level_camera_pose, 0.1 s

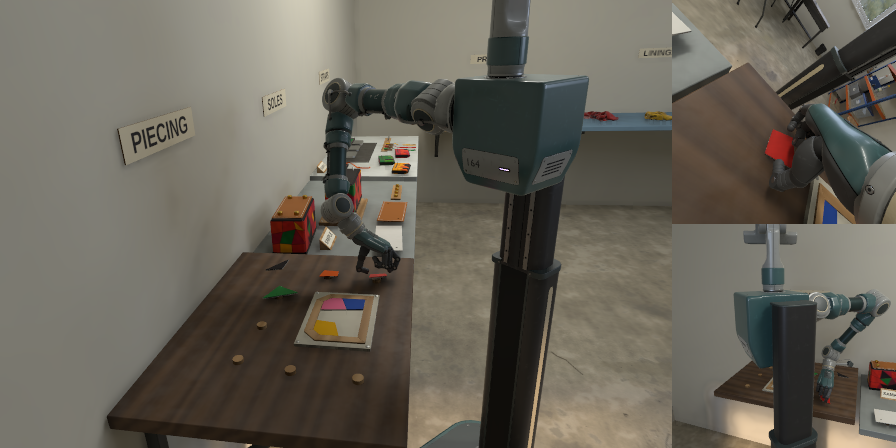R 92 612 1166, 1 99 -14, 100 -2 -5, 32, tips 16 15 108, 16 80 109, 6 43 75, -10 41 66, -22 39 60. Base. Camera 1446, -2 36 93, 100 4 0
R523653541501599486600498495032t500500500i500500500m500500500r500500500l500500500 B500500500

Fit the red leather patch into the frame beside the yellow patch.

R523655541l501500501
